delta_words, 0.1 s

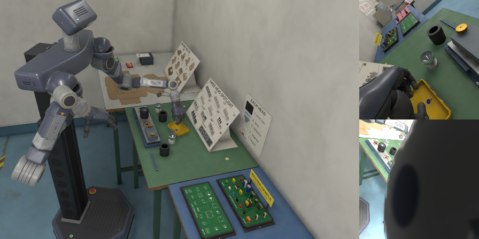R -287 739 944, 0 100 0, 76 -1 65, 96, tips 15 -12 123, 21 106 124, 4 106 125, -13 107 122, -28 104 102. L 44 1044 1450, 1 100 0, -36 0 93, 17, tips 17 -25 107, 17 -69 108, 6 -44 74, -10 -40 66, -22 -39 59. Base. Camera 1106, 4 57 82, 100 -7 0

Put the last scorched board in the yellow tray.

R right 0t500500500i500500500r500500500 L left 37 up 24 cw 10 close 1t500499501i500500500m500500500r500500500l500500500 B500500500
